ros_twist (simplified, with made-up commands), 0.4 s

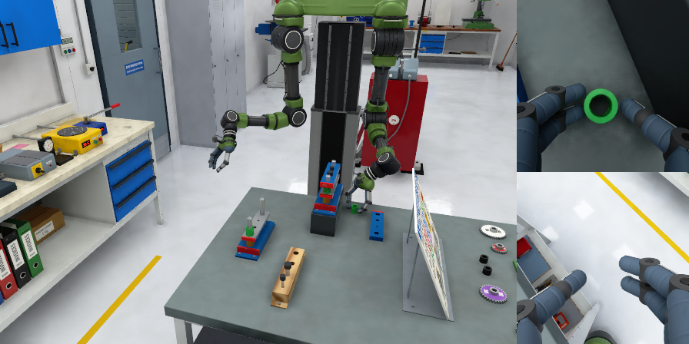R 424 -462 992, 47 -34 -82, -57 -82 1, 33, tips 0 -25 145, 12 24 147, -12 25 147. L 417 176 882, 47 -22 -86, -42 -91 0, 34, tips 0 26 145, 12 -25 147, -12 -25 146. Base. Camera 1935 253 1760, -85 -29 -43, -31 95 -1

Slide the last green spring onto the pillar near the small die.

right_twist: {linear: {x: 0.000, y: 0.000, z: 0.000}, angular: {x: 0.00, y: 0.00, z: 0.00}}
right_gripper: {position: 0.033}
right_thumb: {thumb_x: 0.000, thumb_y: 0.000, thumb_z: 0.000}
right_index: {index_x: 0.000, index_y: 0.000, index_z: 0.000}
right_middle: {middle_x: 0.000, middle_y: 0.000, middle_z: 0.000}
left_twist: {linear: {x: -0.001, y: 0.001, z: -0.002}, angular: {x: 0.00, y: 0.00, z: 0.00}}
left_gripper: {position: 0.024}
left_thumb: {thumb_x: 0.000, thumb_y: -0.011, thumb_z: 0.000}
left_index: {index_x: 0.000, index_y: 0.015, index_z: 0.000}
left_middle: {middle_x: 0.000, middle_y: 0.013, middle_z: 0.000}
cmd_vel: {linear: {x: 0.000, y: 0.000}, angular: {z: 0.000}}
